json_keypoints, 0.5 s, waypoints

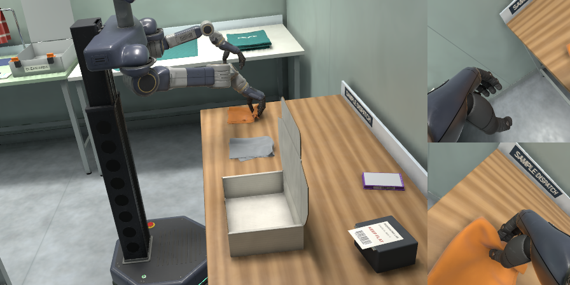R 521 205 18, 1 0 -100, 100 -4 1, 4, tips 15 31 125, 22 51 125, 4 49 126, -13 48 122, -28 49 110. L 447 478 153, 0 0 -100, -100 0 0, 56, tips 15 -11 124, 21 -82 125, 4 -82 125, -12 -83 121, -27 -85 109. Base. Camera 312 -1643 860, 0 88 -47, 99 -5 -10
{"right": {"points": [519.8, 205.2, 137.9, 508.4, 205.7, 17.8, 532.8, 204.6, 17.9], "thumb": [14.7, 30.6, 125.2], "index": [21.9, 50.8, 125.5], "middle": [4.0, 49.2, 125.6], "ring": [-12.8, 48.0, 121.6], "little": [-28.0, 49.5, 109.7]}, "left": {"points": [447.0, 477.5, 273.4, 409.2, 477.5, 153.4, 485.1, 477.7, 153.5], "thumb": [14.7, -11.2, 124.1], "index": [21.3, -81.9, 125.3], "middle": [3.9, -82.3, 125.2], "ring": [-12.4, -82.8, 121.5], "little": [-27.4, -84.7, 109.0]}, "base": [0.0, 0.0, 0.000]}

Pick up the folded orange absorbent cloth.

{"right": {"points": [513.5, 205.5, 179.5, 504.3, 205.7, 59.4, 524.3, 204.9, 59.5], "thumb": [19.8, 70.5, 107.0], "index": [18.9, 30.7, 116.6], "middle": [5.0, 40.3, 120.3], "ring": [-12.6, 47.5, 121.6], "little": [-27.7, 49.1, 109.6]}, "left": {"points": [447.1, 477.4, 273.4, 409.1, 477.4, 153.4, 485.3, 477.6, 153.4], "thumb": [14.8, -11.8, 124.0], "index": [21.3, -82.0, 125.3], "middle": [3.9, -82.4, 125.2], "ring": [-12.4, -82.8, 121.9], "little": [-27.4, -84.9, 108.9]}, "base": [-0.2, 0.2, 0.000]}
